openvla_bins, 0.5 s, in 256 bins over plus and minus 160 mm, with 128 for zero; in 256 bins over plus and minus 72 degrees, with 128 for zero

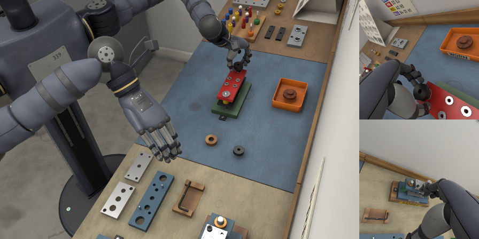R -47 41 779, 10 66 74, 68 50 -54, 96, tips 15 -12 123, 21 106 124, 4 106 125, -13 107 122, -28 104 102. L 211 -197 1223, 10 67 73, -83 46 -30, 40, tips 15 -19 124, 24 -74 125, 6 -74 125, -10 -41 66, -22 -39 59. Camera 915, -10 -66 -74

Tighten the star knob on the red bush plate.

128 128 128 128 128 128 255 128 128 128 128 128 128 128 128 128 128 128 128 128 128 128 128 128 128 119 69 61 81 128 124 128 128 132 128 128 131 128 128 128 128 128 128 128
